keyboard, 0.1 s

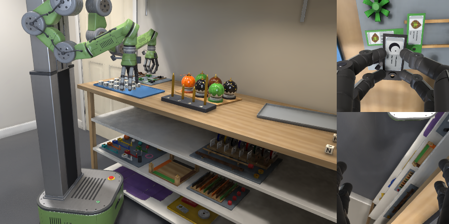R -172 317 1299, 0 100 0, 11 0 99, 126, tips 18 -74 147, 18 74 147, -18 74 147, -18 -74 147. L -112 388 2021, 0 100 0, 67 0 74, 18, tips 18 17 146, 18 -17 146, -18 -18 146, -18 18 147. Base. Camera 478, 1 33 94, 100 -4 0

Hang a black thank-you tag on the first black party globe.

L> d14 r4 s18 x15
